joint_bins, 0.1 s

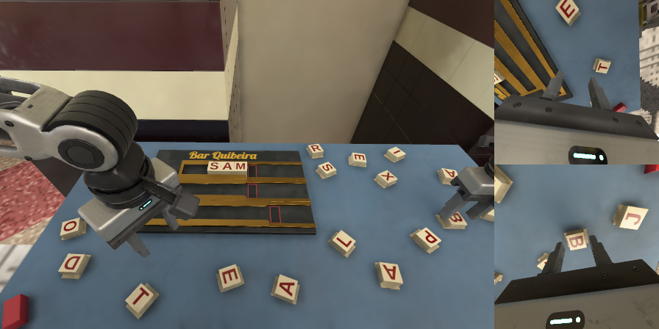R joints 50 79 -62 94 -98 79 16, 391 -459 38, 0 0 -100, -3 -100 0, 48. L joints 107 45 -112 135 92 -75 140, 298 144 122, 0 0 -100, -80 60 0, 48. Torso joints 413. Base. Head 0 46. Camera 121 0 467, 70 0 -72, 0 -100 0

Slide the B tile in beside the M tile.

127 127 127 127 127 127 128 111 128 128 128 128 128 128 128 111 128 128 128 128 128 128
